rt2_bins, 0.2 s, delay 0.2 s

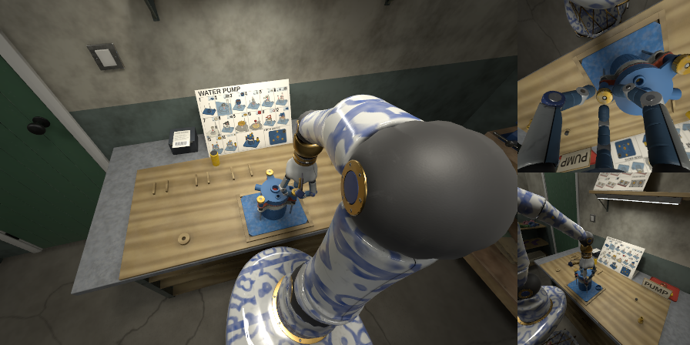R 343 -80 170, 1 0 -100, 83 55 1, 31, tips 0 -23 146, 20 12 147, -20 12 146. Base. Camera 14 131 704, 62 -17 -77, -26 -97 0

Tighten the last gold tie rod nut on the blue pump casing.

0 128 128 128 127 129 214 200 128 128 128 128 128 128 128 128 128 128 128 128
